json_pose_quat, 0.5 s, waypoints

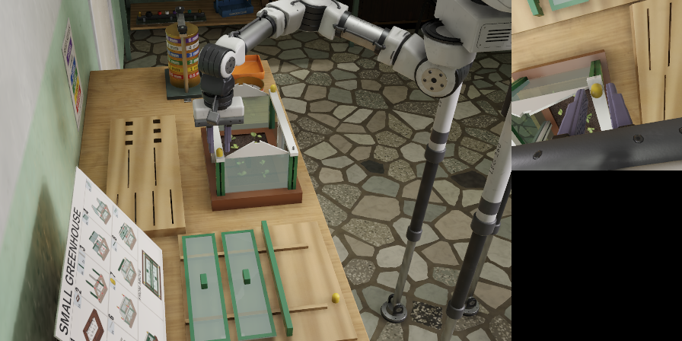R 785 37 181, 0 0 -100, 100 -1 0, 26. Base. Camera 906 1211 1013, -14 -78 -61, -99 17 1
{"arm": {"position": [0.785, 0.037, 0.181], "rotation": [0.002, 0.711, 0.704, 0.001], "gripper": 0.026}, "base": [0.000, 0.000, 0.000]}

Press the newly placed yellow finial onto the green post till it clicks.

{"arm": {"position": [0.785, 0.037, 0.170], "gripper": 0.000}}
